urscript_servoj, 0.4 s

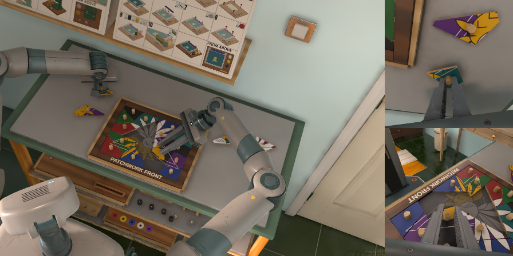R joints 85 31 -93 77 -45 79 -89, 596 -59 61, -46 59 -67, 79 61 0, 23. L joints 106 32 -121 87 82 -65 84, 765 265 50, 33 16 -93, -43 90 0, 12. Torso joints 602. Base. Camera -192 -312 1451, 54 11 -83, 34 -93 10
servoj([1.4764, 0.5371, -1.6253, 1.3382, -0.7796, 1.3764, -1.5572]) # right
rq_move(209) # right
servoj([1.8494, 0.5530, -2.1071, 1.5159, 1.4357, -1.1343, 1.4588]) # left
rq_move(232) # left
set_torso([0.602])
set_base([0.000, 0.000, 0.0000])

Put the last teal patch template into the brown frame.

servoj([1.5630, 0.6366, -1.6443, 1.4491, -0.8434, 1.3573, -1.4521]) # right
rq_move(187) # right
servoj([1.8882, 0.6299, -2.0570, 1.6625, 1.4595, -1.0497, 1.0518]) # left
rq_move(254) # left
set_base([0.000, 0.000, -0.0003])
